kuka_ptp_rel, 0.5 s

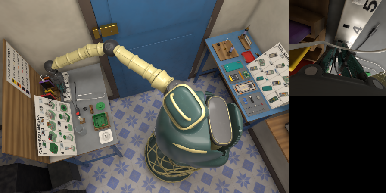R joints 100 40 57 56 132 76 79, 924 -406 882, -10 33 -94, -96 -27 0, 15. Torso joints 634. Base. Camera 252 319 2322, 1 -41 -91, -100 1 -1

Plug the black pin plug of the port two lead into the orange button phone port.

PTP_REL {A1 0.41, A2 -0.05, A3 -0.15, A4 0.13, A5 -0.22, A6 0.23, A7 0.29}
GRIP(27.2)
